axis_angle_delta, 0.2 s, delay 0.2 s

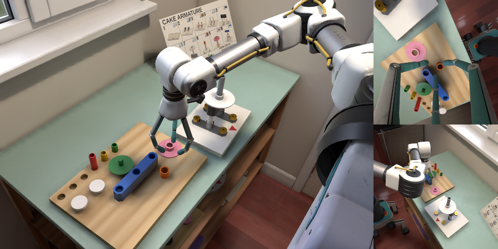R 460 -244 127, 0 -1 -100, -49 87 0, 44, tips 0 -29 200, 24 14 199, -24 14 199. Base. Camera 86 277 830, 39 -62 -69, -81 -58 7

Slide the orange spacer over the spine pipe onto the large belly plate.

position: -0.1 3.4 -4.6; rotation: 0.22 -0.02 0.98 2.8; gripper: 4.4; index: 0.0 -0.1 0.0; middle: 0.0 0.0 0.0
base: 0.0 0.0 0.0
